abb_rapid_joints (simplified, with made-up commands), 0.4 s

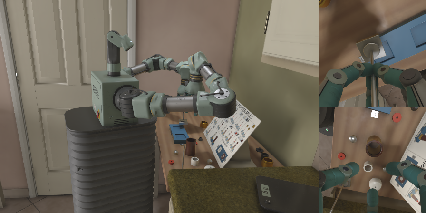R joints 100 48 -66 126 -120 143 -116, 355 -217 234, -1 0 -100, 82 -58 -1, 43, tips 0 -30 146, 26 15 146, -26 15 147. L joints 105 19 -94 101 -111 107 -60, 462 34 152, 1 0 -100, -30 -96 0, 0, tips 0 7 146, 6 -3 146, -8 -5 147. Torso joints 299. Base. Camera -243 -1073 605, 41 85 -33, 90 -42 4
T_ROB_R: MoveAbsJ [100.2,47.7,-66.0,126.1,-120.4,142.9,-116.2], v10, fine, tool0;
T_ROB_R: g_MoveTo 43.2;
T_ROB_R: Set_thumb [0.0,-29.5,146.3];
T_ROB_R: Set_index [25.8,14.7,146.5];
T_ROB_R: Set_middle [-25.8,14.7,146.7];
T_ROB_L: MoveAbsJ [104.8,18.8,-94.1,100.8,-110.8,106.7,-59.7], v10, fine, tool0;
T_ROB_L: g_MoveTo 0.0;
T_ROB_L: Set_thumb [0.0,6.9,146.3];
T_ROB_L: Set_index [5.8,-3.2,145.7];
T_ROB_L: Set_middle [-8.1,-5.4,146.8];
Set_torso [299.4];
Set_base [0.0,0.0,0.0];

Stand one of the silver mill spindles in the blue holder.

T_ROB_R: MoveAbsJ [100.3,47.7,-66.1,126.1,-120.5,142.8,-116.2], v10, fine, tool0;
T_ROB_R: g_MoveTo 43.6;
T_ROB_R: Set_thumb [0.0,-29.7,146.3];
T_ROB_R: Set_index [26.1,15.5,146.7];
T_ROB_R: Set_middle [-26.3,14.6,146.7];
T_ROB_L: MoveAbsJ [103.1,20.2,-92.9,108.9,-112.2,106.2,-49.1], v100, fine, tool0;
T_ROB_L: g_MoveTo 14.1;
T_ROB_L: Set_thumb [0.0,-10.5,135.9];
T_ROB_L: Set_index [-14.0,7.6,131.0];
T_ROB_L: Set_middle [15.2,9.6,129.4];
